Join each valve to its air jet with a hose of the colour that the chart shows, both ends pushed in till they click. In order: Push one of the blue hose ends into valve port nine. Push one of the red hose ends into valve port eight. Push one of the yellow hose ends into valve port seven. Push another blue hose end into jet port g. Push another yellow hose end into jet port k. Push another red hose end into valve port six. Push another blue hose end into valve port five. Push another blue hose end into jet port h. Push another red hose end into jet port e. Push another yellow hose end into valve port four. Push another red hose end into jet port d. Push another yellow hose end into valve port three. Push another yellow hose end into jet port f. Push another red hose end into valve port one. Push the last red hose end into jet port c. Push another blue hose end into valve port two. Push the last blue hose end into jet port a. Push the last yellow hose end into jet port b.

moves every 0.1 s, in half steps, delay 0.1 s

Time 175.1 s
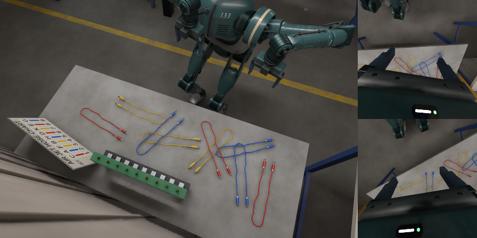C567 R506697424500600499578499438110e458654481 L585714391500600500579500438110e655675415

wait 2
L497500495498502502500
L494502491495502503500
L489504483492504507500e502502500
L485506476490506508500e502500502
L480504469487508512500e502502502
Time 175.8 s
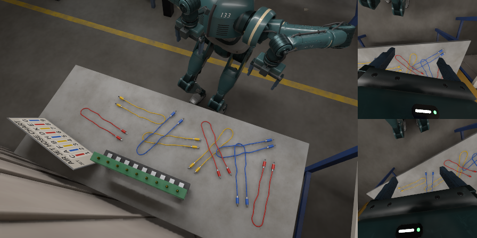C567 R506697423500600499578499438110e458654481 L583715388496600496577500436110e655676415

L477504463483510513500e502504500
L474502458479514514500e504506501
L470500451474516515500e504506501
L467498444472518517500e504506501
L464494439468522518500e504508501
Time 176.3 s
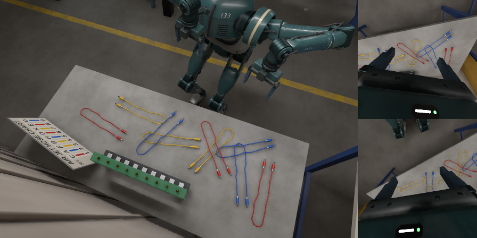C567 R506697424500600499578499438110e458654481 L576715377482596479569497428110e655677415

L463488435462524516500e506510501
L461480433458526516500e508510502
L459474432452530514500e506510501
L459468434448534514500e505510503
L457460440445536511500e505510503
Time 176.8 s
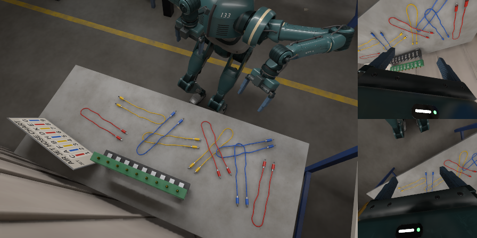C567 R506697424500600499578499438110e458654481 L566711360460579453551476417110e656679414

L457452444439538510500e505510503
L455446454433540506500e504512501
L454442466430542502500e504514499
L453440480427544499500e504512501
L452440494423544498500e504510501
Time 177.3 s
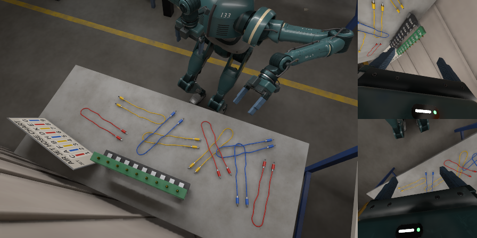C567 R506697424500600499578499438110e458654481 L554697348435542437523432431110e657682414

L452444512421546496500e504510501
L455450531420548493500
L457458548418548493500
L461470567416550492500
L466482585415552494500
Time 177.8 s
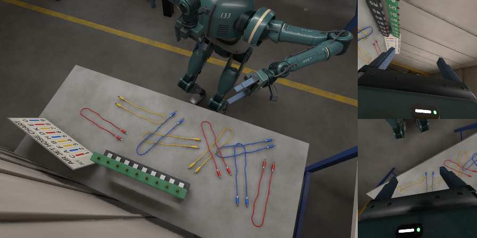C567 R506697424500600499578499438110e458654481 L542684355411503455501400492110e658685414

L474494597417554495500
L484504605419554495500e501516496
L497514602431552496500e501520496
L508522588449548491500e503526496
L514532568462542486500e505528497
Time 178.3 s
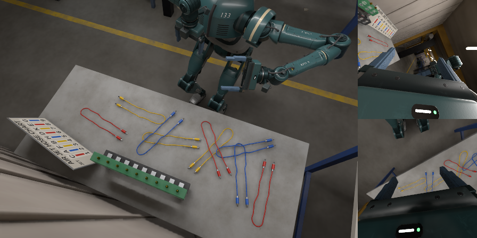C567 R506697424500600499578499438110e458654481 L538684381401491506511419558110e659690414

L518542553472534480500e503526496
L520552539475528472500e503524496
L523558525476522466500e499522494
L526566514477518463500e498520491
L528572502478512459500e496522489
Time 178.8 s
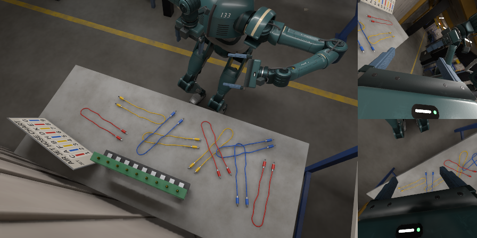C567 R506697424500600499578499438110e458654481 L544698393407519532512434574110e659696413

L531572488478508457500e496516489
L536570477480502457500e495516487
L538566467480496457500e495516487
L541560460480492457500e494512489
L544554454480488457500e495506487
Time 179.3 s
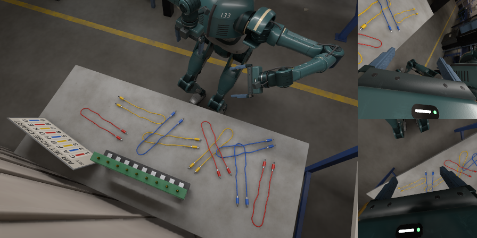C567 R506697423500600499578499438110e458654481 L554716387424559527490448585110e658701411

L545546450482484459500e496506489
L544536446483480464500e494508489
Re500504500 L544530446483478466500e492508490
L544522448484478468500e494506491
Re498502500 L543514450485478472500e494502491
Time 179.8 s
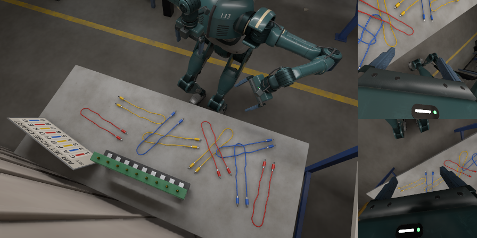C567 R506697423500600499578499438110e458655481 L566727373447584504461471587110e656703408

Re496502499 L540510453485478474500e495504493
L537506459486480479500e495500495
L534502464488482481500e495500497
L531500468489482483500e495500497
L526498473490484488500e496500497
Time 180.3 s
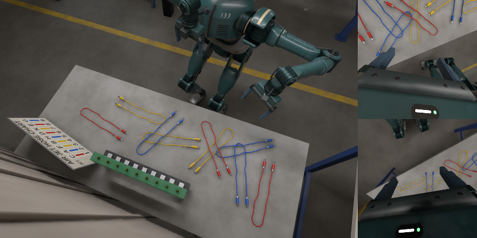C567 R506697424500600499578499438110e458655481 L576729362466593485441491581110e655704406

L519498479494488491500e496500497
Re502492502 L515498487495492493500e497502495
L508498489497494495500
hold
L502502500
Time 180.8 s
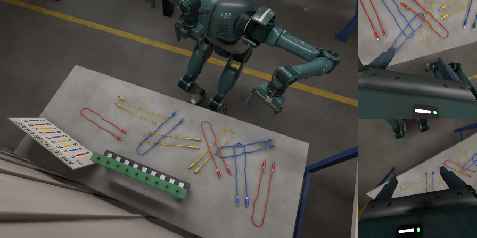C567 R506697424500600499578500438110e458654481 L580729358474594478434500575110e654704405

hold
hold
hold
B503501502
L500500500498500500500 B511504507
B523508515
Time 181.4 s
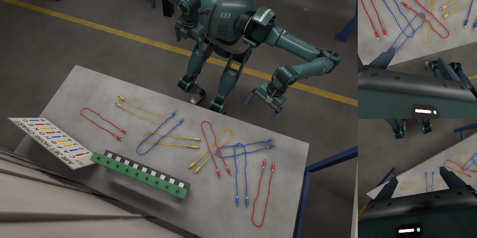C567 R506697423500600499579499438110e458654481 L581729357474594478434500575110e655704405

B535513524
B545517530
B552520535
B557522538
B559523541
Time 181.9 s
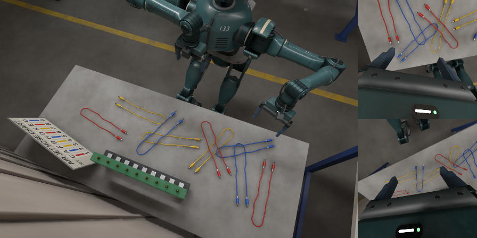C567 R507697395500600499585499447110e454654452 L589729338477594474426500567110e657704395

B559523541
L500500500 B556522539
B552520535
B544517530
B534513523
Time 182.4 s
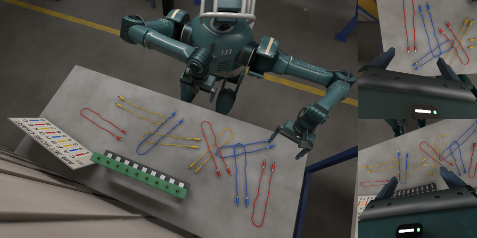C567 R514697358500600499591500459110e453654406 L603729313481594472417500556110e662704379

B523509516
B511504508
hold
hold
R490512508504502499460 B501500500
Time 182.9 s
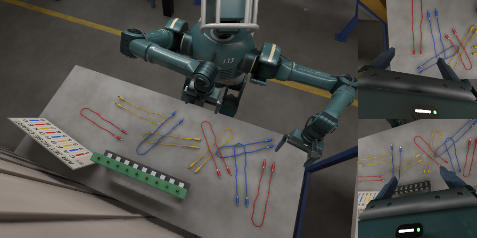C567 R517697348500600499593500463110e455654390 L607729307482594471415500553110e664704374

R479532512509504496460
R461560522516510493460
R447580538522514490460
R440590544525514489460e425554517
R438592542525514487460e426558523
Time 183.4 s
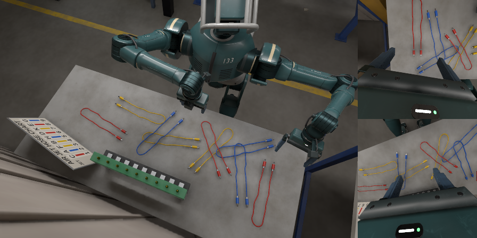C567 R508711355507599512590500456074e445661390 L607729307482594471415500553110e664704373

R438592542526516485460e427566526
R440590543526516485467e432566531
R440590541525514487500e440566534
R443590539523514487500e445568537
R445592539522514484500e448568544
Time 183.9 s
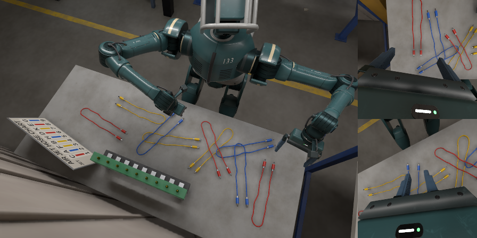C567 R491736365523592533583500444029e426678398 L607729306482594471415500553110e664704373

R445594539522514484500e456566544
R447596538521512486500e465566540
R456596534517512487500e474558535
R474594527512508490500e486552519
R488584520507504495500e495540505
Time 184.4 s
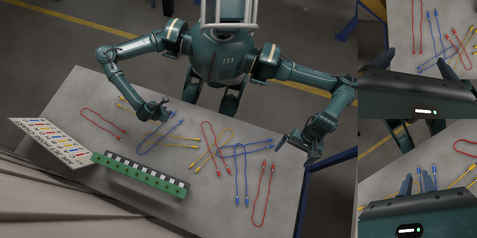C567 R478762375539580545575500434028e415696409 L607729306482594471415500553110e664704373

R498560510502502498500
R503538505
R504518501
hold
hold
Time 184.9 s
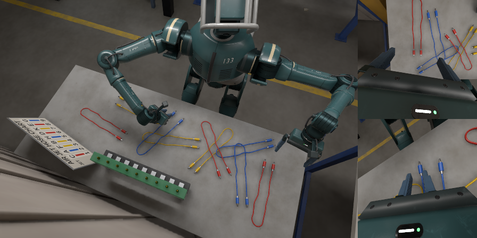C567 R478774377541579546574500433028e414703409 L607729306482594471415500553110e664704373

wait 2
R504504503
R511512506
R519520508500502500500
R523524509
R520528510
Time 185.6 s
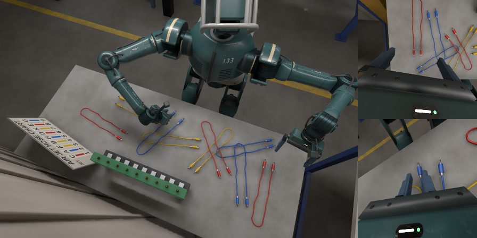C567 R480776378541579545574500433028e415704408 L607729306482594471415500553110e664704373

R516530512
R511524508
R505516505
R502508500
hold
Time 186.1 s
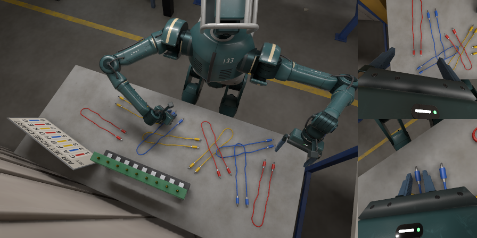C567 R484782381541579545574500433028e416708407 L607729306482594471415500553110e664704373

R500500500
R500500500500502500500
hold
R500500500500500500472
hold
hold
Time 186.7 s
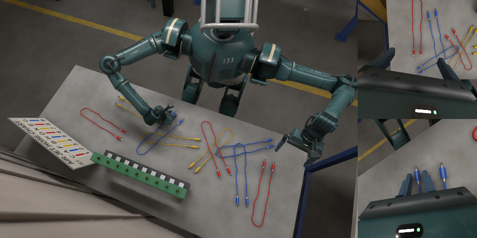C567 R484783381542579545573500432026e416708407 L607729306482594471415500553110e664704373

hold
hold
hold
R500496500
R495484497
R487464493500502500500
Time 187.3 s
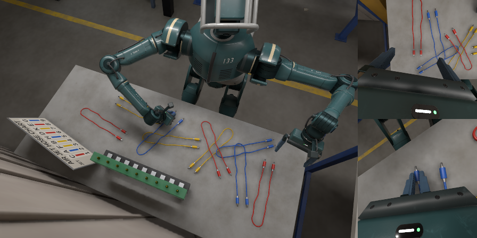C567 R484783381542579545574500432012e416708407 L607729306482594471415500553110e664704373

R471432484498512502500e484462529
R454410474495524503500e479452551
R444426464494550509500e475460570
R441458459493574515500e474476586
R440482457492584517500e481482582
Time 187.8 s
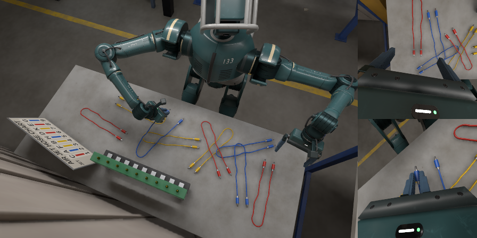C567 R475766375547582534558500419012e411699418 L607729306482594471415500553110e664704373

R441498459494586519500
R443504461498586518500
R442502463501588515500
R440504463502588511500
R438504462503588507500
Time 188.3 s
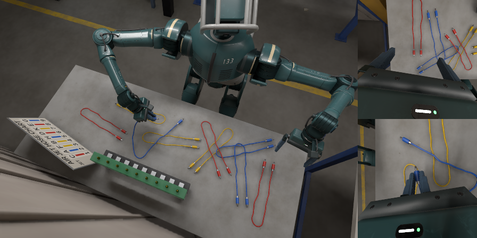C567 R459764364544590492482500402013e408697436 L607729306482594471415500553110e664704373

R438504462500588502500e499498533
R438502464496590499500
R438502464493590496500
R438502464491588496500
R436500464487588495500
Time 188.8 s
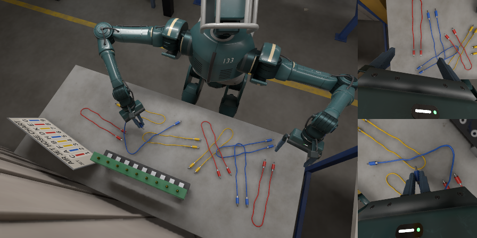C567 R442765355524589462416500446013e407698445 L607729306482594471415500553110e664704373

R433502461482588496500
R427506456480588500500
R427510450479584502500
R435522439485562503500
R449532432491536504500
